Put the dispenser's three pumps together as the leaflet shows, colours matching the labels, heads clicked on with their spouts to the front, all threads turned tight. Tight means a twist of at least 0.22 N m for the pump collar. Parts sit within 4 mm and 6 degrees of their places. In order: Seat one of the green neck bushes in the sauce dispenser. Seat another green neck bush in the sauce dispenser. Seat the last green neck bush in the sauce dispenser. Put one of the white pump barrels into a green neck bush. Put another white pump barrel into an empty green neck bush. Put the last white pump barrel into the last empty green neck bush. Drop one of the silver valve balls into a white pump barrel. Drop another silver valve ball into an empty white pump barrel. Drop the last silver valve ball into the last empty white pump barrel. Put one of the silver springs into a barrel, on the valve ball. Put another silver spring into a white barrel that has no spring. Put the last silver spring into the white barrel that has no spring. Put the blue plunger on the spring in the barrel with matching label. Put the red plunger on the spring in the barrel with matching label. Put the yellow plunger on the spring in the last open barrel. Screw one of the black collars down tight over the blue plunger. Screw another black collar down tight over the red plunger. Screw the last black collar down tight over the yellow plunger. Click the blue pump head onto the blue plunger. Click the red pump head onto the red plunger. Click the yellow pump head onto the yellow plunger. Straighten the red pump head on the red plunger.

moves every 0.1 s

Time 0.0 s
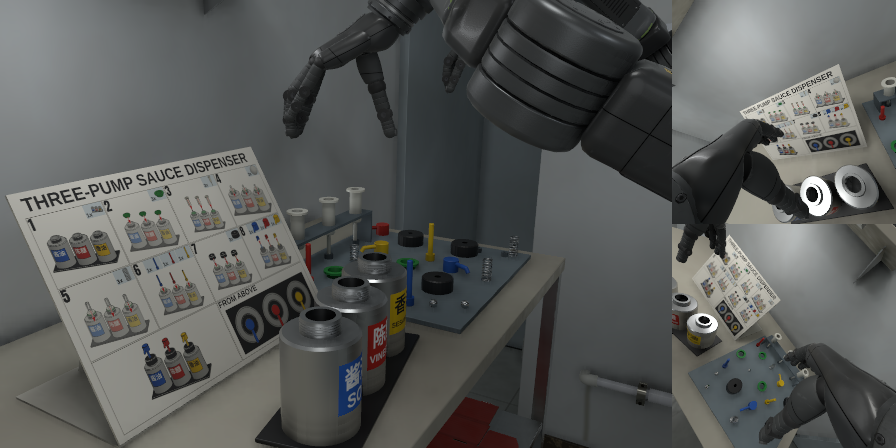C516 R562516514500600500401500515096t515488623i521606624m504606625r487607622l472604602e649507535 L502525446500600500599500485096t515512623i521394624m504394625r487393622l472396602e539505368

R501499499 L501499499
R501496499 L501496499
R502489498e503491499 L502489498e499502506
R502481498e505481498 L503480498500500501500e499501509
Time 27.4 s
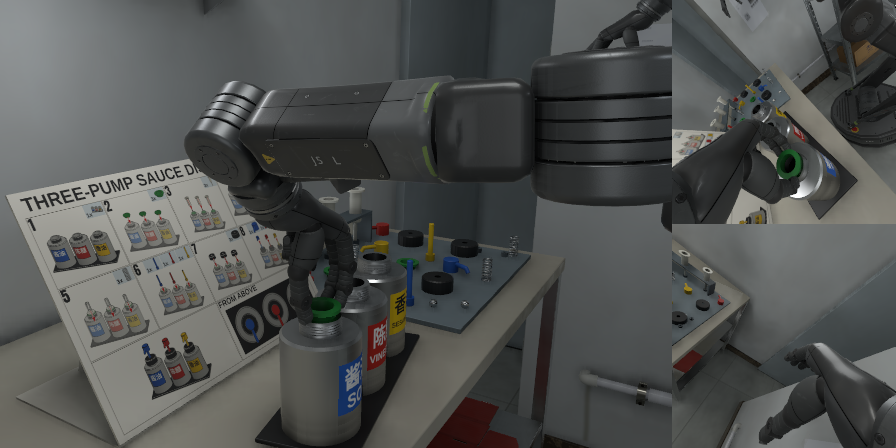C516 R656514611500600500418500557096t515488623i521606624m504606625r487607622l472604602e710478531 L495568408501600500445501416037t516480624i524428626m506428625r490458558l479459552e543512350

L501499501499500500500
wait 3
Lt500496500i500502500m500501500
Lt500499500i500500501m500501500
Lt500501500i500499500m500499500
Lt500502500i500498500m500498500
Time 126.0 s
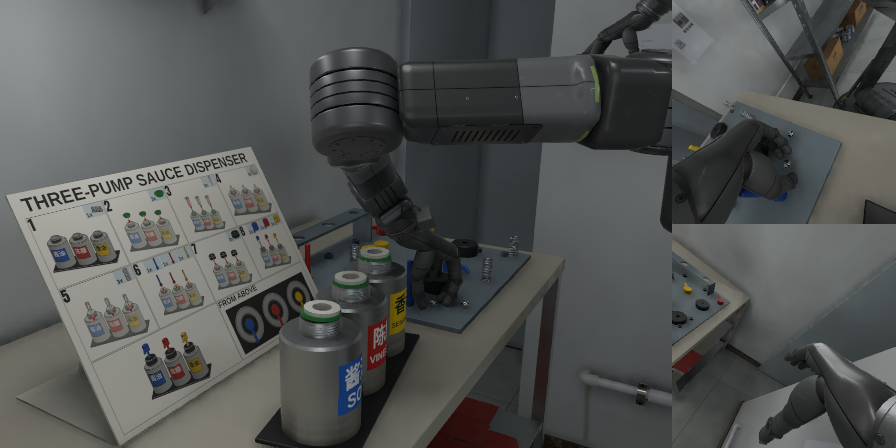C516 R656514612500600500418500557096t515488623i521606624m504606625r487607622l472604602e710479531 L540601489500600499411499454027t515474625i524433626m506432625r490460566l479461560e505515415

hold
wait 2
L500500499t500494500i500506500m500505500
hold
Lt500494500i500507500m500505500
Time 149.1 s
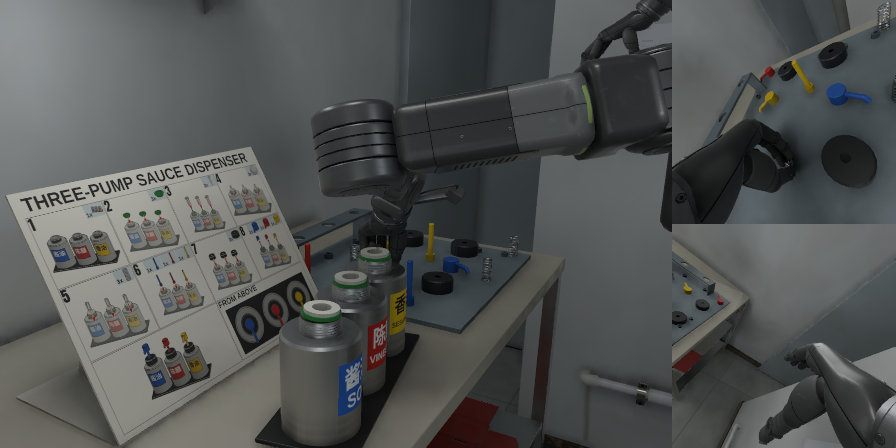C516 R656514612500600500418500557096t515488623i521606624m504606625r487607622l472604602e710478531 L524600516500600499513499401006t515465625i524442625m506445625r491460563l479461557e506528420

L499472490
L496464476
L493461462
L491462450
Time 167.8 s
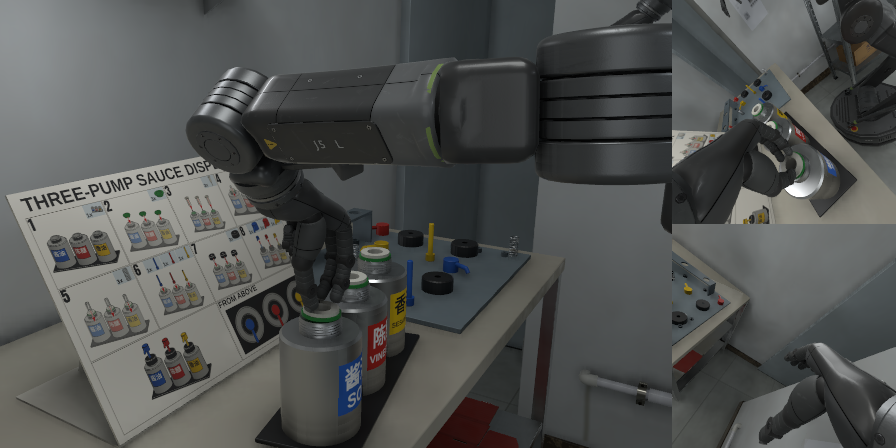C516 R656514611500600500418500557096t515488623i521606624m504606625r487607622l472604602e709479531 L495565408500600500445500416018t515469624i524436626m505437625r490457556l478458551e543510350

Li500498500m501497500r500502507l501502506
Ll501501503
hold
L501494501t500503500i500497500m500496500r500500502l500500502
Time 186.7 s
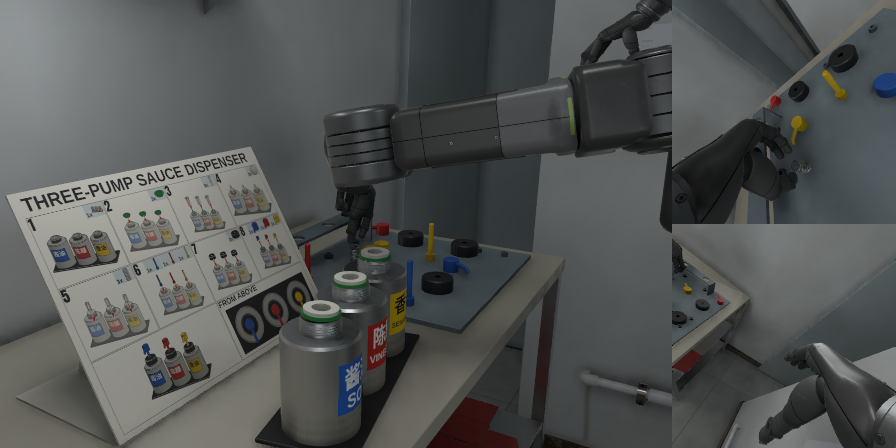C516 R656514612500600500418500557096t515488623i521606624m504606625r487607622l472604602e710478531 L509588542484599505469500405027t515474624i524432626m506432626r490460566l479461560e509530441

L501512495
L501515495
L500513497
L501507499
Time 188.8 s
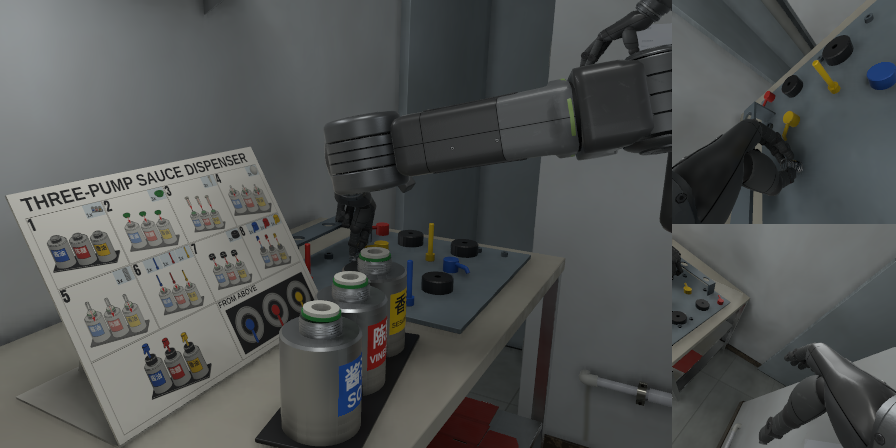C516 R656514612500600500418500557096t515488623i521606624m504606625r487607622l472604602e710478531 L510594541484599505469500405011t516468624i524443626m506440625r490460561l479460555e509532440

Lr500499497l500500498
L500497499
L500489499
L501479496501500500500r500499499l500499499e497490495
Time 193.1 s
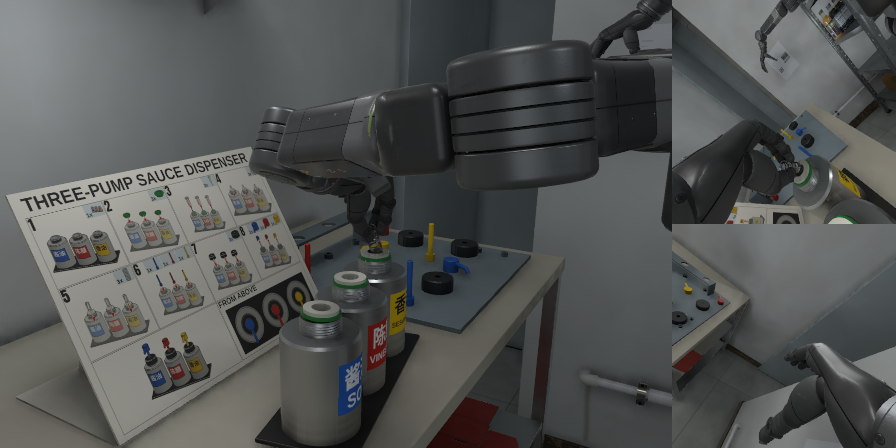C516 R656514611500600500418500557096t515488623i521606624m504606625r487607622l472604602e710478531 L512560454516589542441543432008t516467624i523448624m506440625r490457556l478458551e531513359

L497502497
L498501498499500501500e501505499
L501499502494500506500e500504500
L505498505489501511500
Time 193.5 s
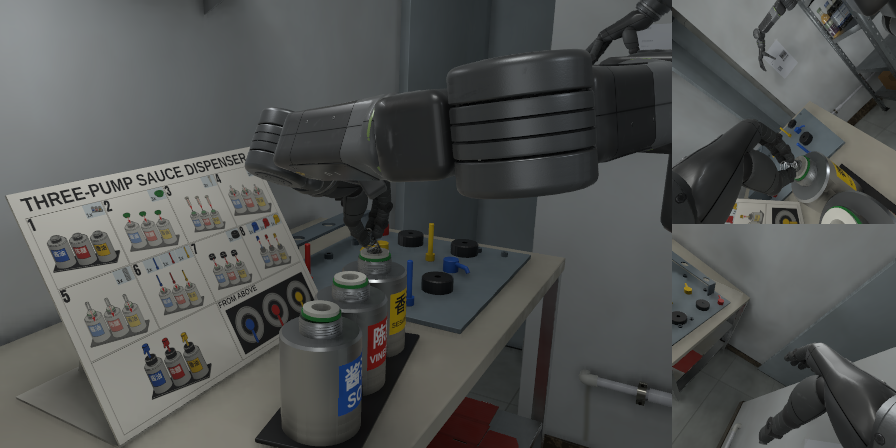C516 R656514611500600500418500557096t515488623i521606624m504606625r487607622l472604602e710478531 L511561453514591539439539431008t516467624i523448624m506440625r490457556l478458551e532514358

L507498507486502514500
L507499507485502514500
L507499508485501515500
L507500508486501514500
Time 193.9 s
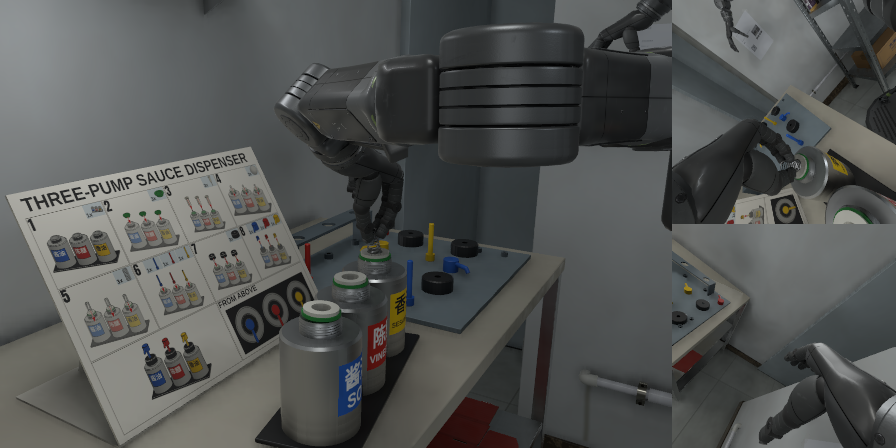C516 R656514611500600500418500557096t515488623i521606624m504606625r487607622l472604602e710478531 L513561455495598520433511427008t516467624i523448624m506440625r490457556l478458551e529509361

L505501506491501509500
L503501503
L502501501
hold
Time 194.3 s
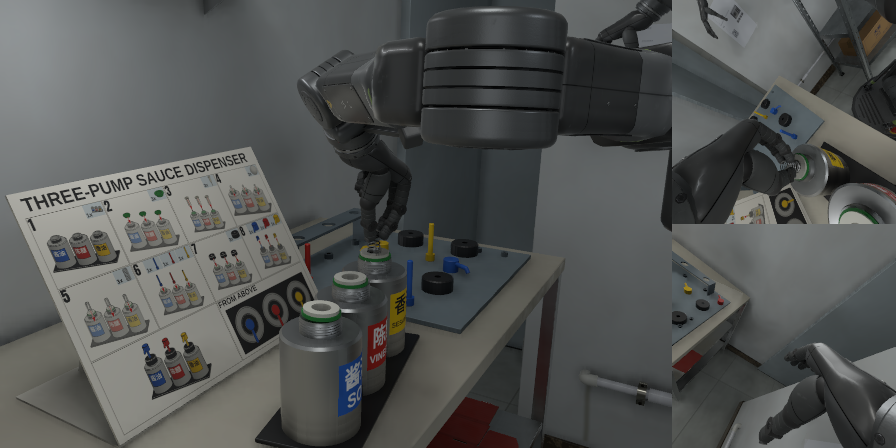C516 R656514611500600500418500557096t515488623i521606624m504606625r487607622l472604602e710478531 L514561456488599512432500427008t516467624i523448624m506440626r490457556l478458551e527507363

hold
hold
L501503500t498494499m500506498
L501507500t499498499m500502499
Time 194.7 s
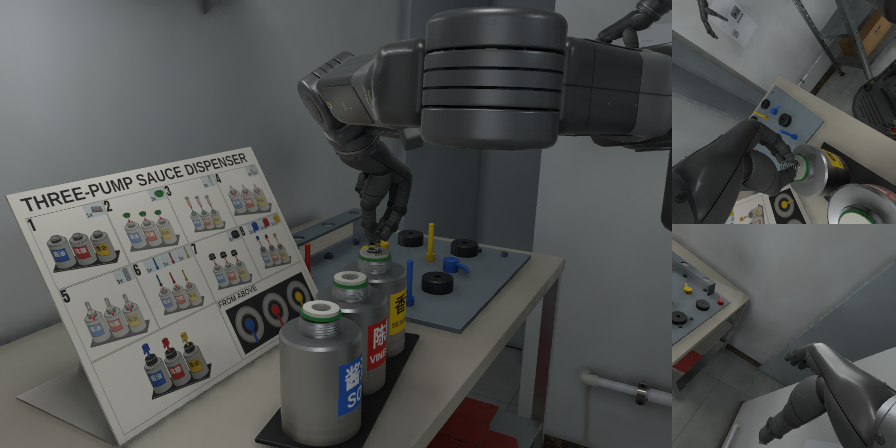C516 R656514611500600500418500557096t515488623i521606624m504606625r487607622l472604602e710478531 L514562456488599512432500427008t516467624i523448624m506440626r490457556l478458551e527507363

L501508500t500501500i500499500m500499500
L500506500t500501500i500498500
L500503500t500502500i500497500m500498500
Lt500502500i500497500m500498500
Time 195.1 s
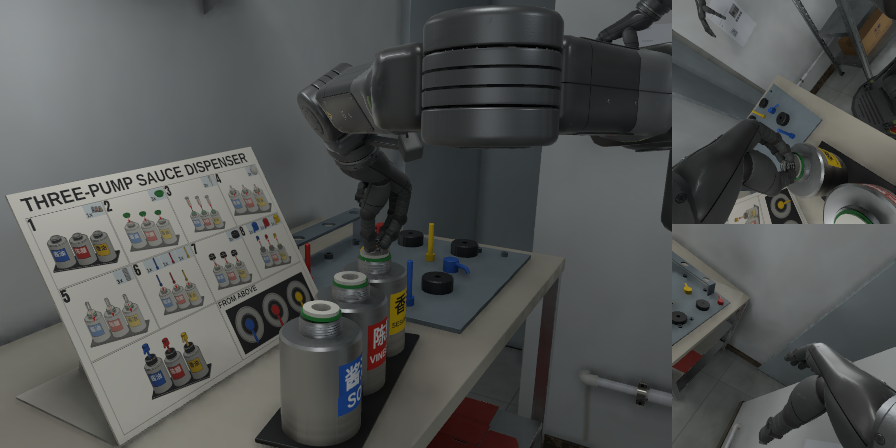C516 R656514611500600500418500557096t515488623i521606624m504606625r487607622l472604602e710478531 L514565456488599512432500427011t515469625i523446624m506438626r490457556l478458551e527507363

Lt500505500i500492501m500495500r500501501l500501501
Li501489501m500495499r500500503l500500503
Li500490501r500501504l500501504
Lr500501503l501503504
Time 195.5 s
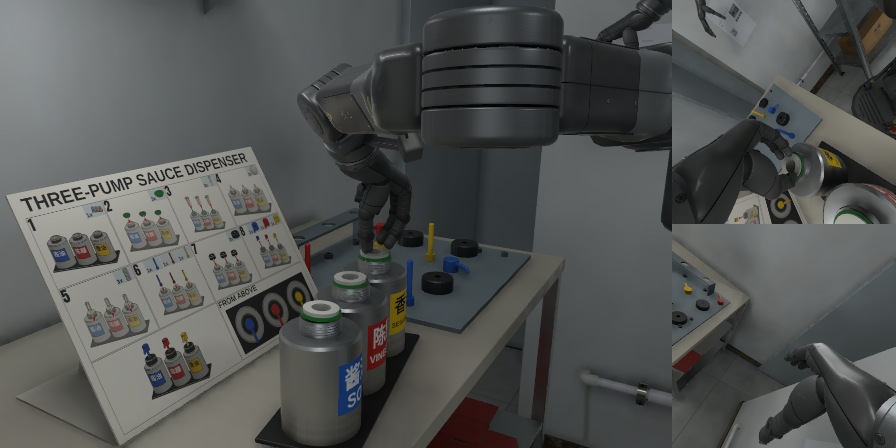C516 R656514611500600500418500557096t515488623i521606624m504606625r487607622l472604602e710478531 L514565456488599512432500427024t515473625i524436625m506433625r490457559l478459554e527507363

Lr500503504l501502505
L501495501i500499500r500502504
L502487503499499500500
L506486511499496499500r500500502l501500502
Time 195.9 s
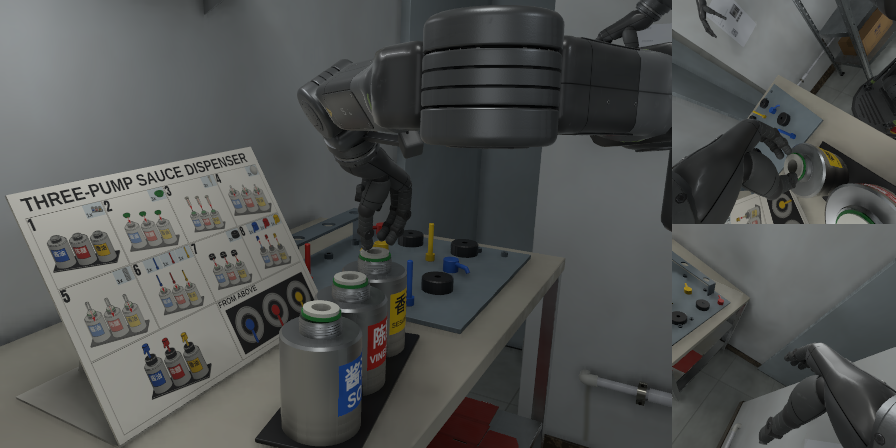C516 R656514611500600500418500557096t515488623i521606624m504606625r487607622l472604602e710478531 L514563456488599512432500427026t515474625i523433625m506432625r490460563l478461558e527507364

L510491522498491497500r500500502
L515500533497486496500r500500502
L518508541497483496500
L519514544497482495500
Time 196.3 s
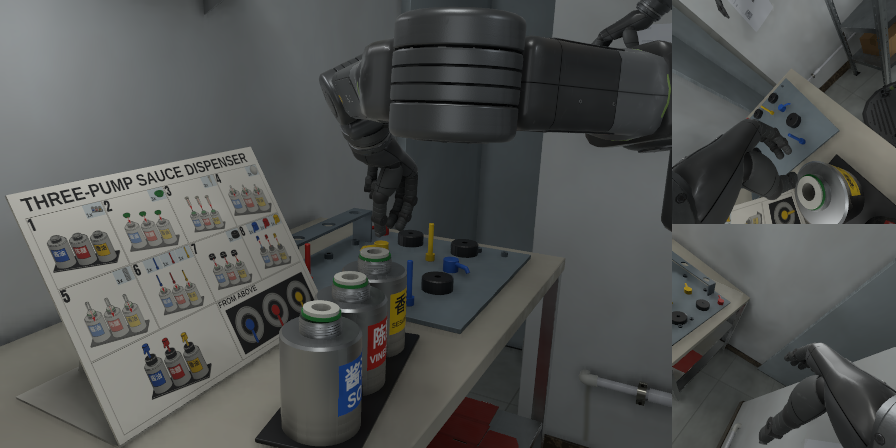C516 R656514611500600500418500557096t515488623i521606624m504606625r487607622l472604602e710478531 L520562468491599506446500416026t515474625i523433625m506432625r490460566l479461560e521507371

L520517545497481495500
L519520544498481495500
L519523543499481495500
L516525534499485495500
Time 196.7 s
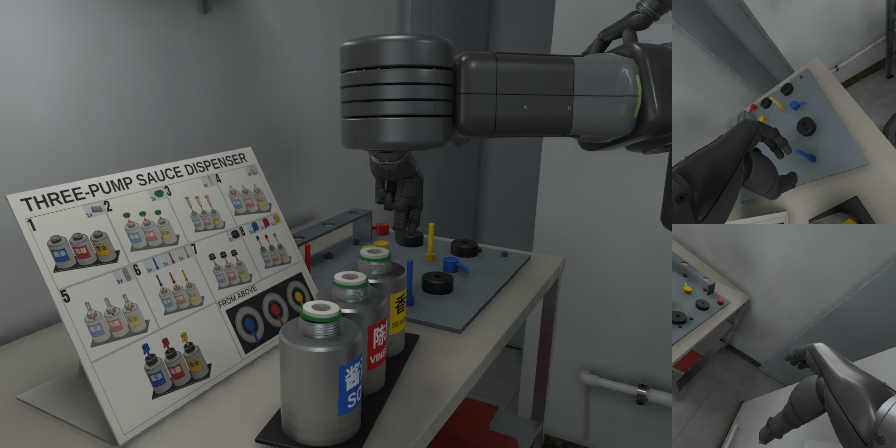C516 R656514612500600500418500557096t515488623i521606624m504606625r487607622l472604602e710478531 L527571486497600501469500405026t515474625i523433625m506432625r490460566l479461560e511512387

L510524521499490497500
L505518509500495499500
L502508502
hold
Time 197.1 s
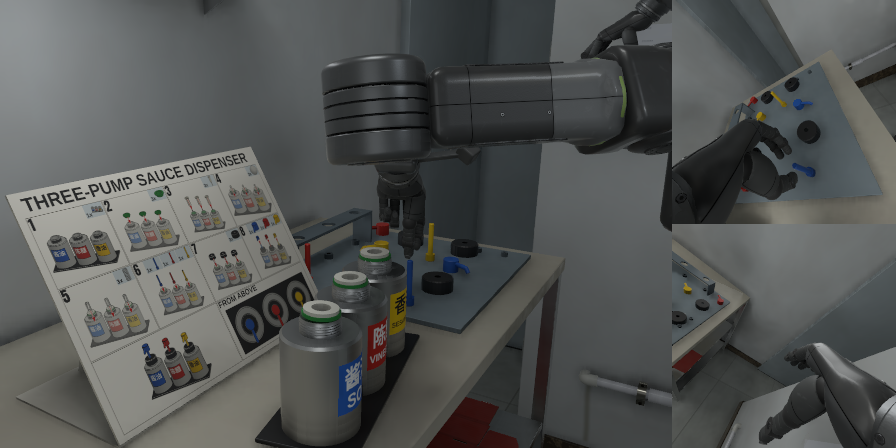C516 R656514612500600500418500557096t515488623i521606624m504606625r487607622l472604602e710478531 L530578492500600500478500402026t515474625i523433625m506432625r490460566l479461560e509515393

hold
hold
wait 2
L500499499
L500499498
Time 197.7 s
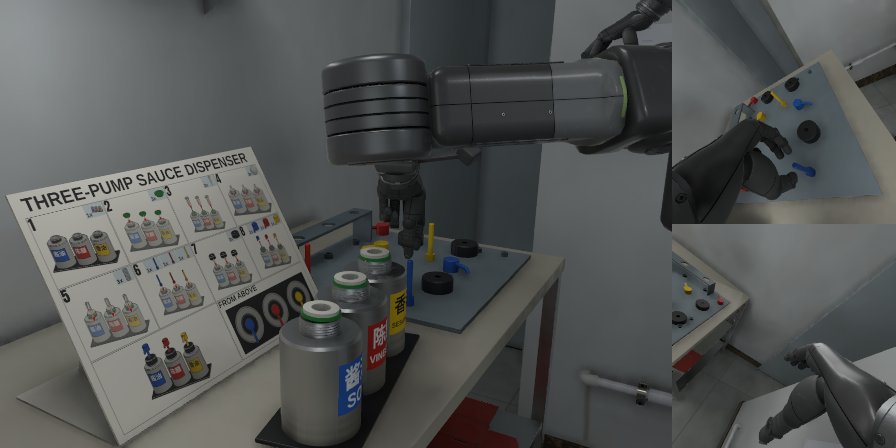C516 R656514612500600500418500557096t515488623i521606624m504606625r487607622l472604602e710478531 L530578491500600500478500403026t515474625i523433625m506432625r490460566l479461560e509515393

hold
hold
hold
L501505499
L502512499
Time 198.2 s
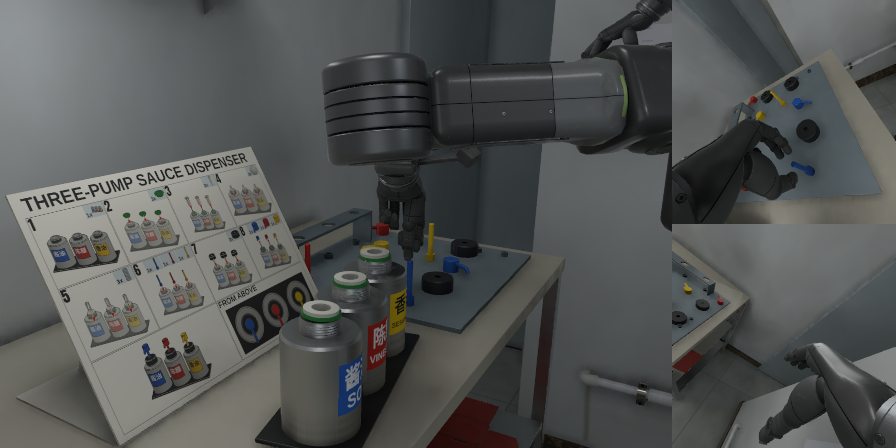C516 R656514612500600500418500557096t515488623i521606624m504606625r487607622l472604602e710478531 L530580491500600500478500403026t515474625i523433625m506432625r490460566l479461560e509515393

L502515499
L502515499
L501514500
L501514500
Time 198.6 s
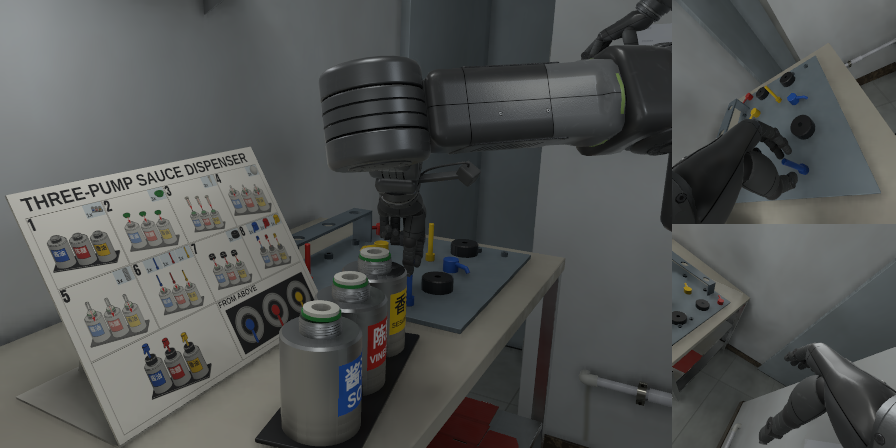C516 R656514612500600500418500557096t515488623i521606624m504606625r487607622l472604602e710478531 L530586491500600500478500403026t515474625i523433625m506432625r490460566l479461560e508516394

L501513499
L501512499
hold
L500502500
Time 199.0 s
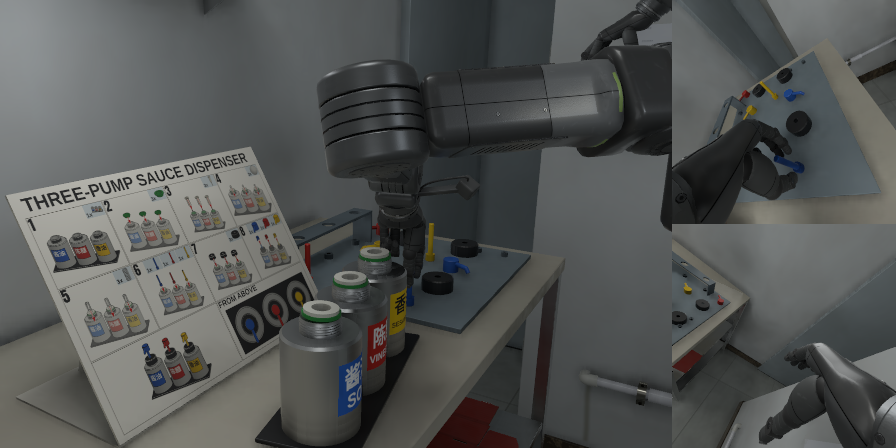C516 R656514612500600500418500557096t515488623i521606624m504606625r487607622l472604602e710478531 L530591491500600500478500403026t515474625i523433625m506432625r490460566l479461560e508518396

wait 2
L501499499
Lt500494500i500504500m500505500
hold
Lm500505500
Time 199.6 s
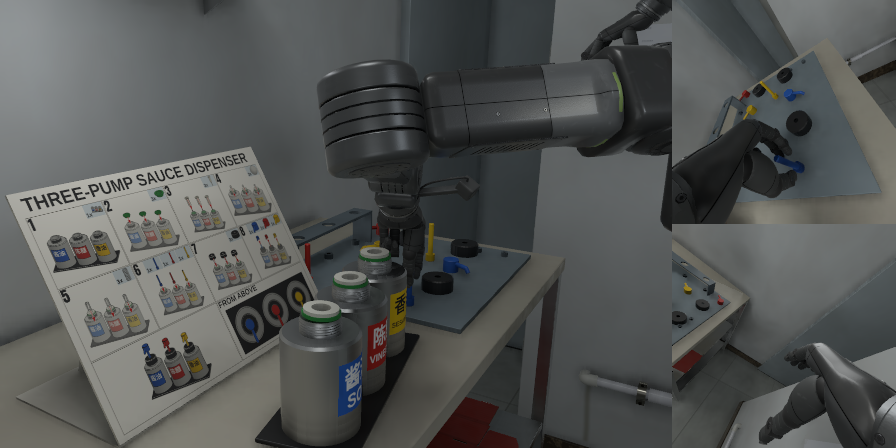C516 R656514612500600500418500557096t515488623i521606624m504606625r487607622l472604602e710478531 L530591491500600500478500403019t515470625i523436625m506436625r490460566l479461560e508518396

Lt500495500i500504500m500505500
Lt500495500i500504500m500505500
Lt500495500i500504500m500505500
Lt500495500i500504500m500505500
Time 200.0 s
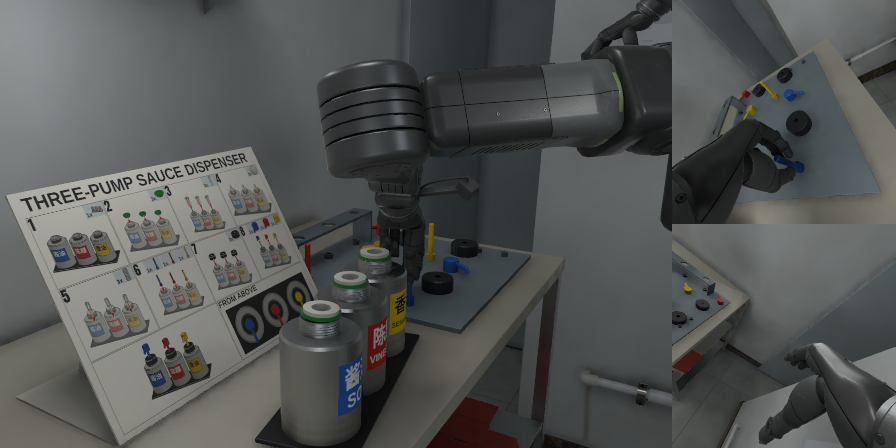C516 R656514612500600500418500557096t515488623i521606624m504606625r487607622l472604602e710478531 L530591491500600500478500403008t515464625i523440625m506442625r490460566l479461560e508518396

Lt500495500i500504500m500505500
Lt499495500i500504500m500505500
Lt499500499i500504500m500500499
Lt500498499i500502500m500502499
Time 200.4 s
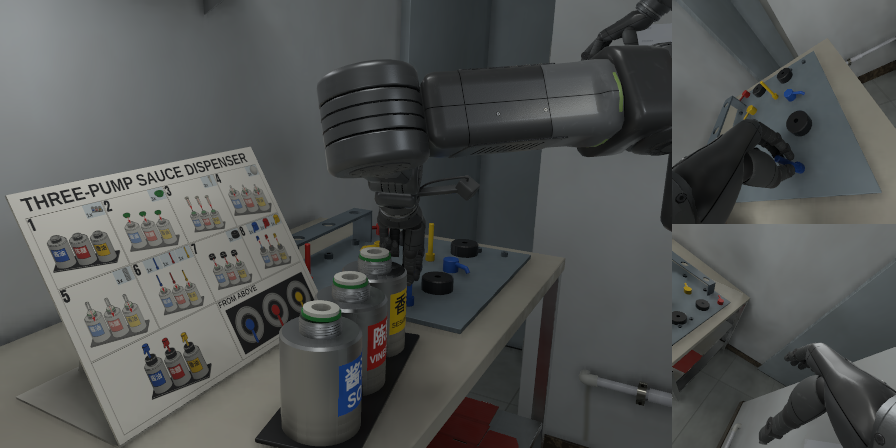C516 R656514612500600500418500557096t515488623i521606624m504606625r487607622l472604602e710478531 L530591491500600500478500403003t515462625i524444626m506444626r490460566l479461560e508518396

Lt500492497m500504498l500500499
Lt501489497i499501499r500500497l500500497
Lt501491498
Lt500493499r500500497
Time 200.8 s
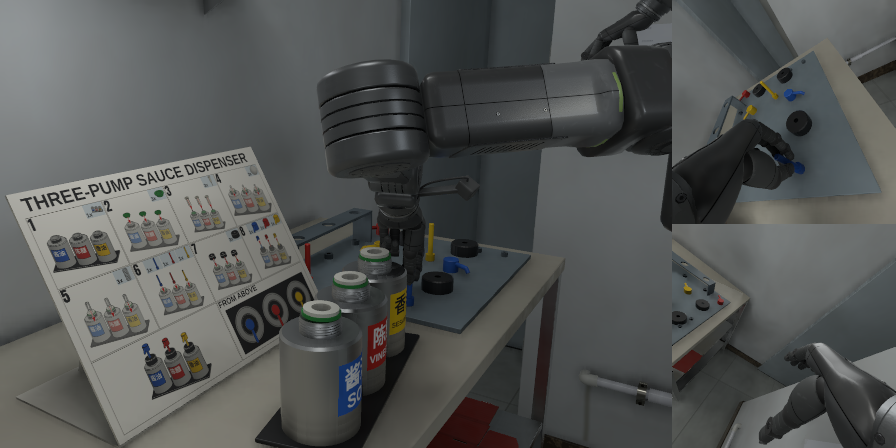C516 R656514612500600500418500557096t515488623i521606624m504606625r487607622l472604602e710478531 L530591491500600500478500403001t516460624i524444626m507445626r490460563l479461557e508518396

Li499503499r500500497l500499498
Lr500499498
hold
hold
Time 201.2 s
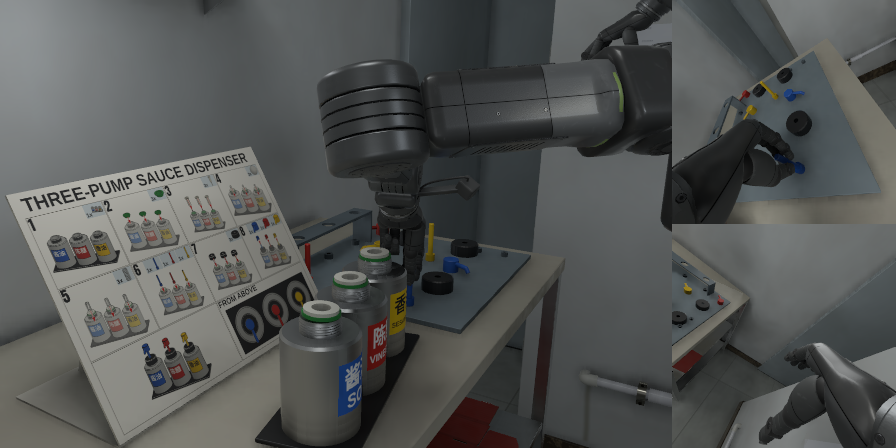C516 R656514612500600500418500557096t515488623i521606624m504606625r487607622l472604602e710478531 L530591491500600500478500403001t516460625i523443626m507445626r490459561l478460555e508517396

L501487500t499494498r500499499l500500499
L500475498
L497466492501500500500
L494463482503500499500
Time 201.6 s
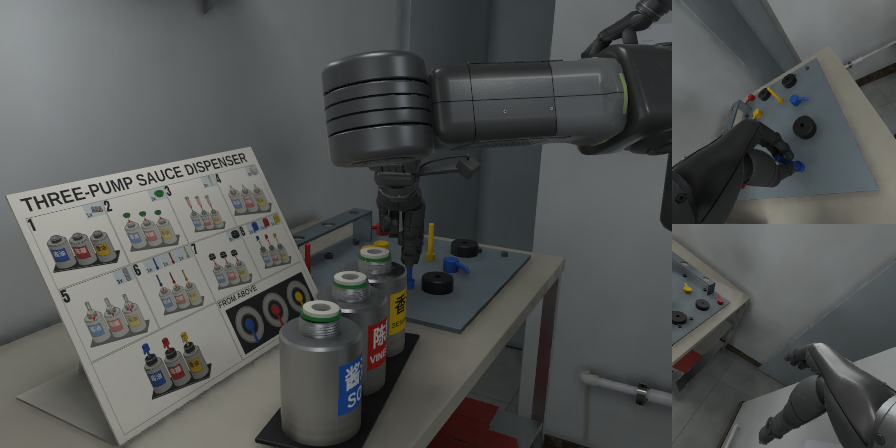C516 R656514612500600500418500557096t515488623i521606624m504606625r487607622l472604602e710478531 L529581489500600501478501403001t516460625i523443626m507445626r490459560l478460555e509515392

L489459470504500499500
L485456460506501498500e527475450
L482454455507501498500t499493497r500500499l501499499
L482456453507500498500t499492497i500504498m499505498
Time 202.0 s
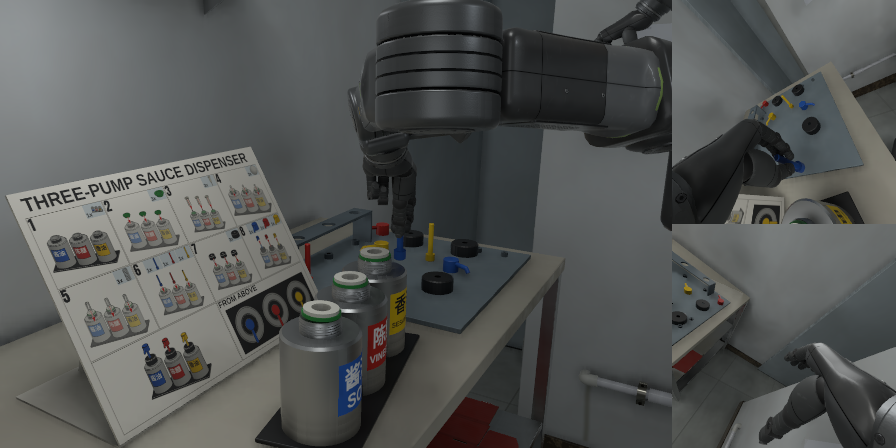C516 R656514611500600500418500557096t515488623i521606624m504606625r487607622l472604602e710478531 L523563474502600509477510403001t516460625i523443626m507445626r490459560l479459554e519505373

L481461450507500498500r499499498l500499498
L479466448507500497500
L478477446508501497500i499503499e544514459
L477487444508501497500r500500499e540521467
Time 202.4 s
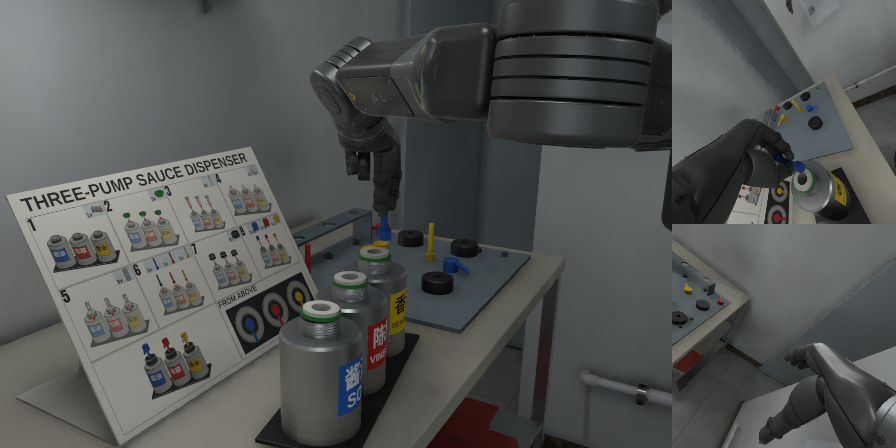C516 R656514611500600500418500557096t515488623i521606624m504606625r487607622l472604602e710478531 L515552453505598521477521405000t515460625i524444625m506445626r490458558l478459553e537505354

L476493441508501497500
L475495439508500497500
L474497438508500497500
L474497439508500497500
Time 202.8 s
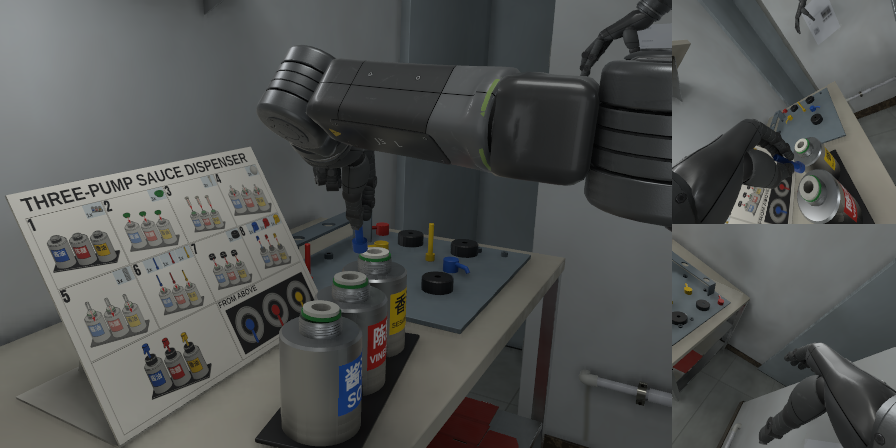C516 R656514611500600500418500557096t515488623i521606624m504606625r487607622l472604602e710478531 L505549428509594533479534409000t515460625i524444625m506445626r490458558l478459552e551514345

L475498440508501497500
L476500442508501497500e505520499
Re500501500 L480506452506501498500e499524503
L485511465504500498500e495519504
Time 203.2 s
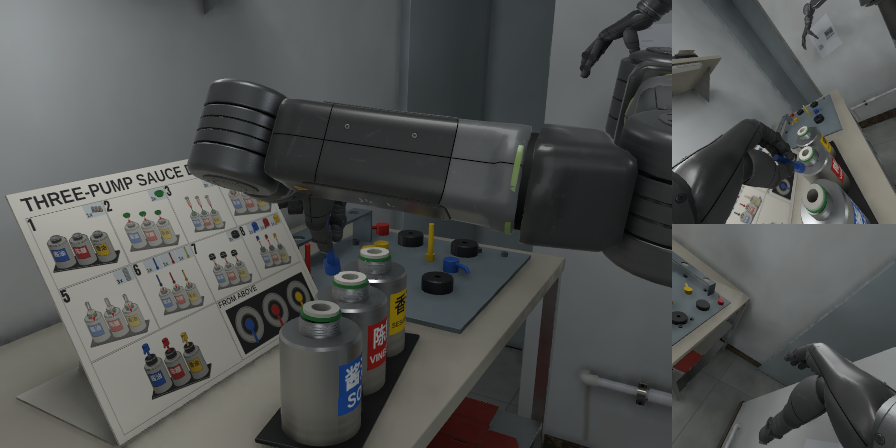C516 R656514611500600501418500557096t515488623i521606624m504606625r487607622l472604602e710478531 L496550407512589544479546413000t515460625i524444625m506445626r490458558l478459552e554523344

L491515481e497512503
L496517492t499494498e498507502
L499511499t499495498i500502499m500504498r500500501
Ll501500501
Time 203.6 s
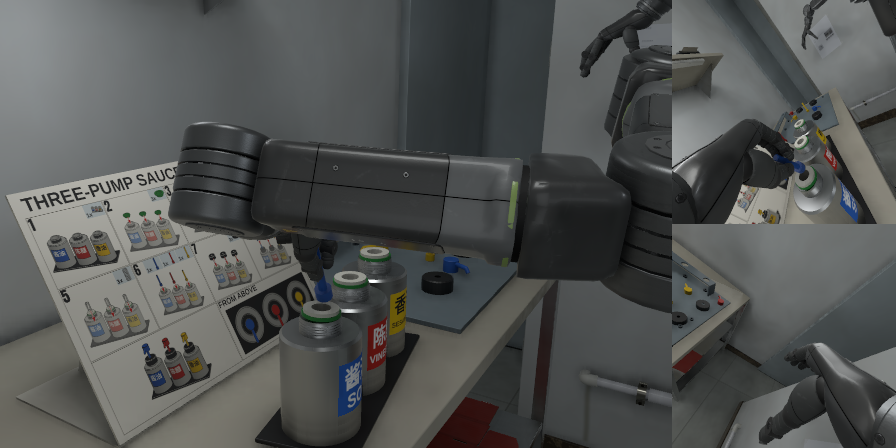C516 R656513611500600501418500557096t515488623i521606624m504606625r487607622l472604602e710478531 L495555403513589545480546414001t515460625i524444625m506445626r490458558l478459552e554527345

Li500502500
Lr500500501l501501501
hold
hold
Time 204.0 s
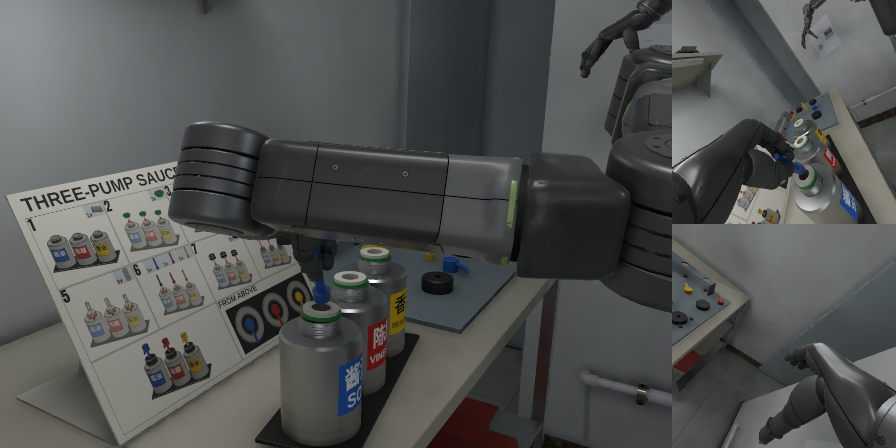C516 R656514611500600500418500557096t515488623i521606624m504606625r487607622l472604602e710478531 L495555403513589544480546414001t515461624i524445625m506445625r490458559l479460554e554526345

hold
L501499502
L501499503
hold
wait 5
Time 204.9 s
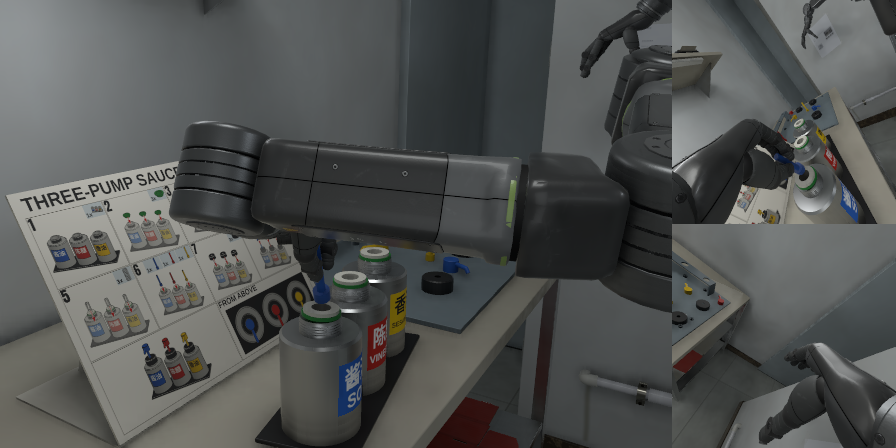C516 R656514611500600500418500557096t515488623i521606624m504606625r487607622l472604602e710478531 L495555404513589544480546413001t515461624i524445625m506445625r490458559l479460554e554527345

L500501501500501500500
L500503500501501499500
L500503499
L500503498
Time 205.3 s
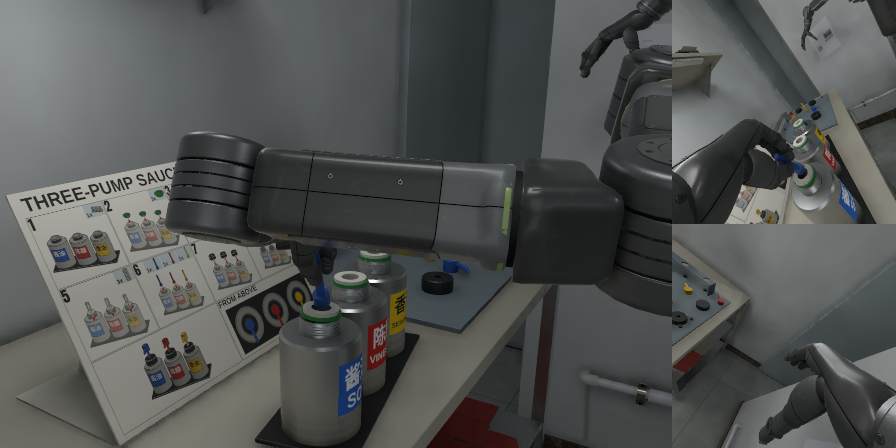C516 R656514611500600500418500557096t515488623i521606624m504606625r487607622l472604602e710478531 L494557403514588545479547414001t515461624i524445625m506445625r490458559l479460554e553527345

L500502497i499503499
L500501497
L500500497
L500499499498500501500
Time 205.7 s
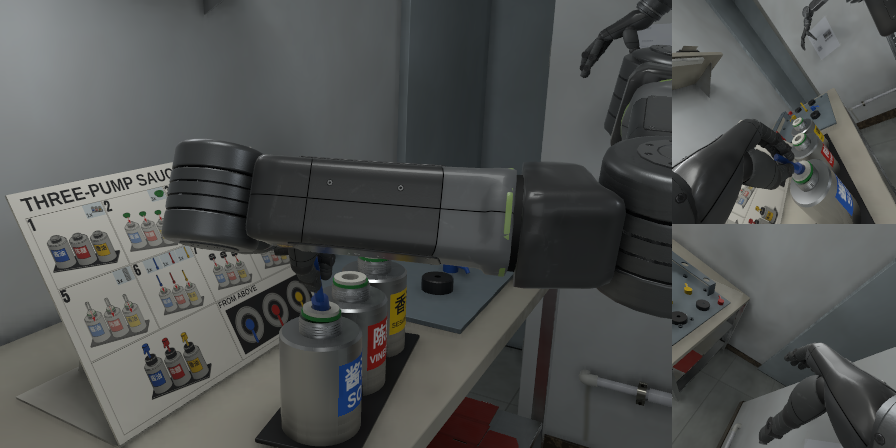C516 R656514611500600500418500557096t515488623i521606624m504606625r487607622l472604602e710478531 L494558402514588545479547414001t515461624i524445625m506445625r490458559l479460554e553528345

L501498504492500502500
L503496509485500504500
L504496512481500504500
L504497513479500505500
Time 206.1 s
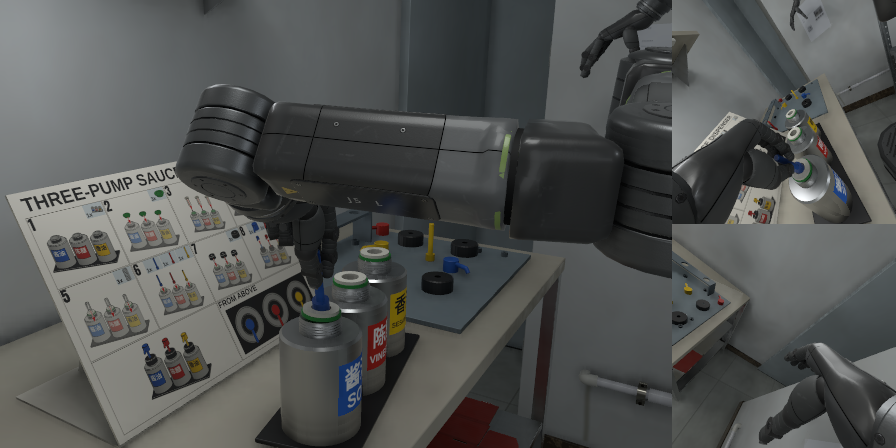C516 R656514611500600501418500557096t515488623i521606624m504606625r487607622l472604602e710478531 L495557404510596525478527406001t515461624i524445625m506445625r490458559l479460554e553521345

L503498514479499505500
L503499513481499505500
L502500510488500503500
L501501505
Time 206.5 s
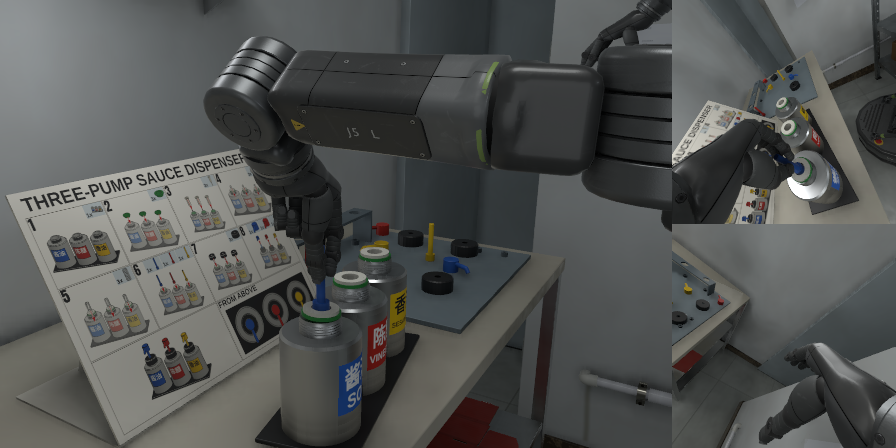C516 R656514611500600500418500557096t515488623i521606624m504606625r487607622l472604602e710478531 L495557407504600504477504403001t515461624i524445625m506445625r490458559l479460554e551512345

hold
hold
L501499501
hold
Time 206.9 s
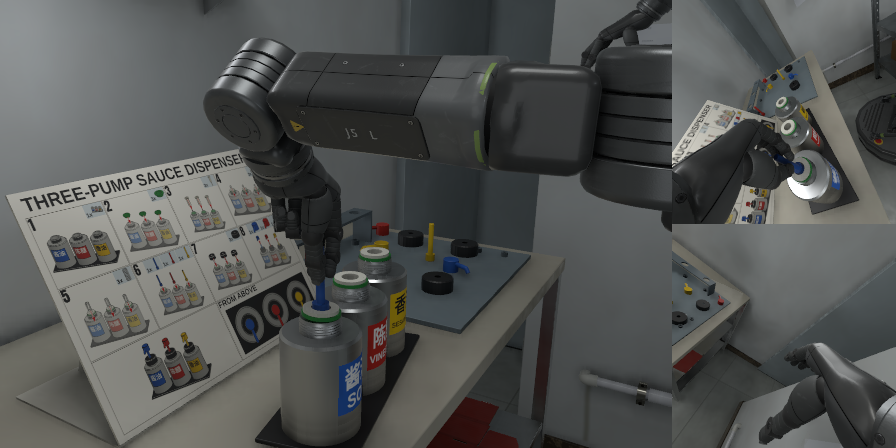C516 R656514611500600501418500557096t515488623i521606624m504606625r487607622l472604602e710478531 L495558407504600504477505403001t515461624i524445625m506445625r490458559l479460554e550512346

hold
L501506501t500497499i500501499m500501499
L501513501t501500500i500501500m500501500
L501513501t500501500i500499500m500499500
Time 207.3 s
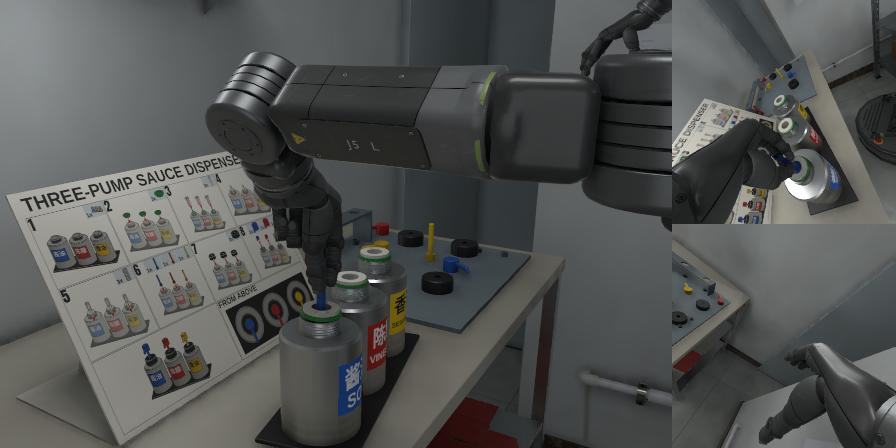C516 R656514611500600500418500557096t515488623i521606624m504606625r487607622l472604602e710478531 L496561407505600504477505403002t516462625i524445625m506445626r490458559l479460554e551513345

L500507501t500502500i500498500m500498500
L500503501t499502500i500497500m500497500
Lt500503500i500497500m500497500
Lt500508500i500491500m500491500r500500502l500500502
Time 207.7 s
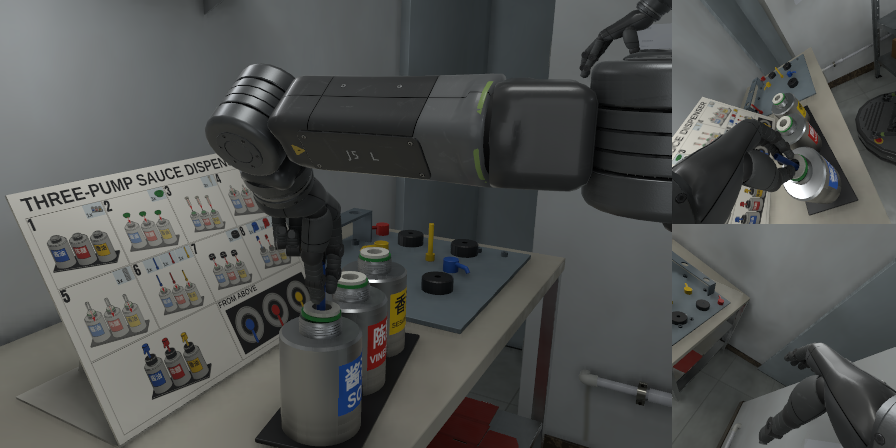C516 R656514611500600500418500557096t515488623i521606624m504606625r487607622l472604602e710478531 L495563408504600504477505403008t515464625i524441625m506441626r490458559l479460554e550514345

Lt500510500i500491500m500490500r500501505l500501504
hold
Lm501497500r500502503l501501503
Lr500500502l500500502
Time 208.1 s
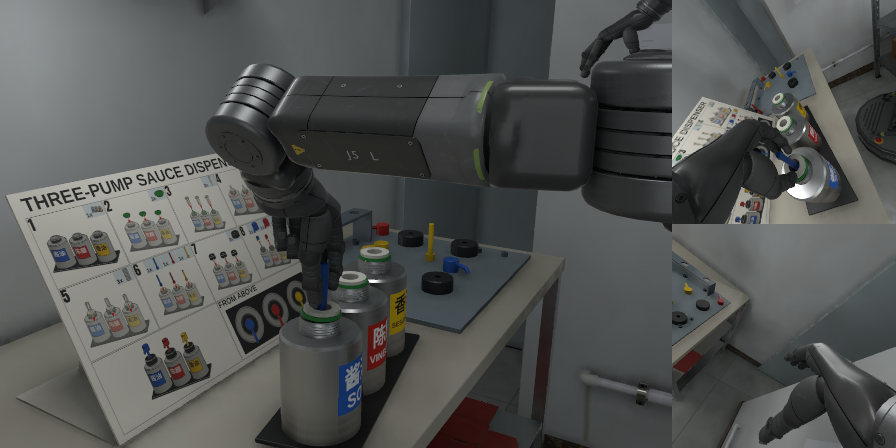C516 R656514611500600500418500557096t515488623i521606624m504606625r487607622l472604602e710478531 L495563408504600504477505403025t515473625i524433625m506432626r490460564l479461558e550514346

L501492500r500500502
L501479501l500500501
L501469502500499500500
L502468504500498500500
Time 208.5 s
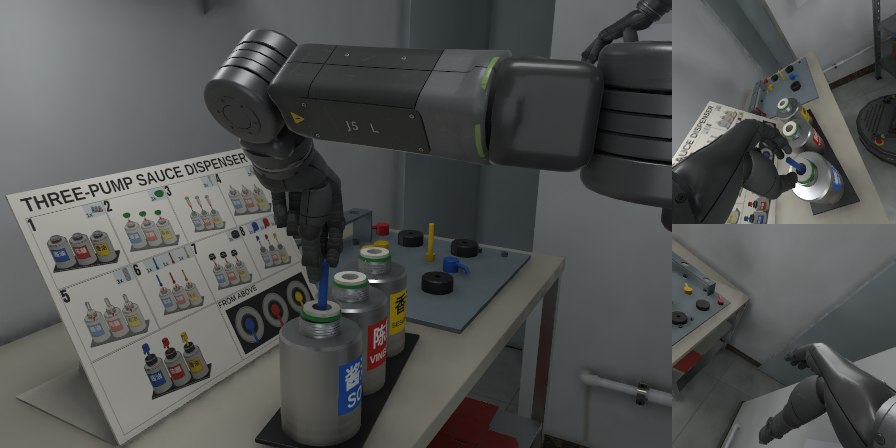C516 R656514611500600500418500557096t515488623i521606624m504606625r487607622l472604602e710478531 L495554408504600504478505403026t515474625i524433625m507433626r490459566l478461559e551512345

L504473510500495500500
L507480520499489500500
L510488528499484500500
L511494533500482500500
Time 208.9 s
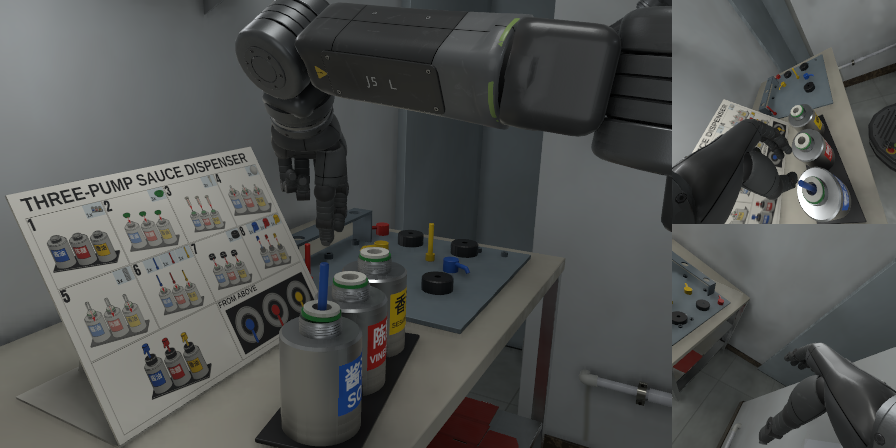C516 R656514611500600500418500557096t515488623i521606624m504606625r487607622l472604602e710478531 L498548416504600504494504400026t515474625i524433625m507433626r490459566l479461559e552508345

L511498535500481501500
L510500535500480501500
L509500535500480500500
L507501535500480500500e496474507
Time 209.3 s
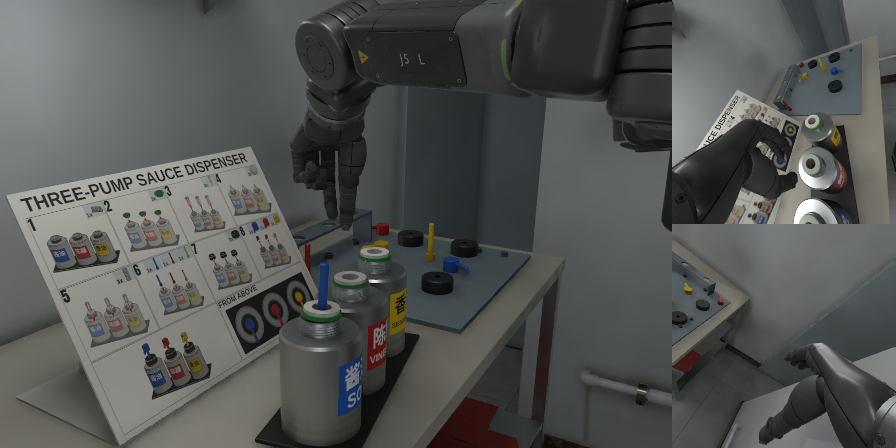C516 R656514611500600500418500557096t515488623i521606624m504606625r487607622l472604602e710478531 L502548430502600504522503402026t515474625i524433625m507433626r490459566l479461559e554501345

L506501534500480500500e493467512
L505502534500480501500e490464516
L504501535500480501500
L504501535500481500500
